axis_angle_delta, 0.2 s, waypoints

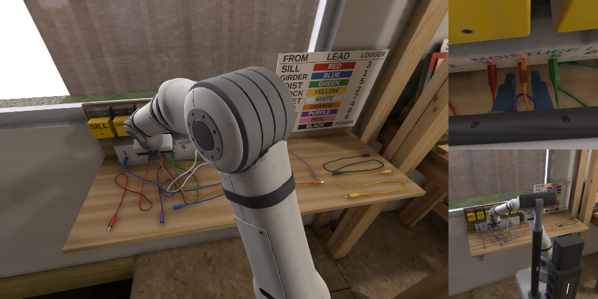R 593 280 55, 50 1 -87, 1 -100 0, 20. Base. Head -9 38. Camera 10 137 514, 78 -12 -61, -15 -99 0

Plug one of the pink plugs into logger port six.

position: -1.8 -0.5 2.8; rotation: 0.00 0.00 -1.00 6.0
base: 0.0 0.0 0.0
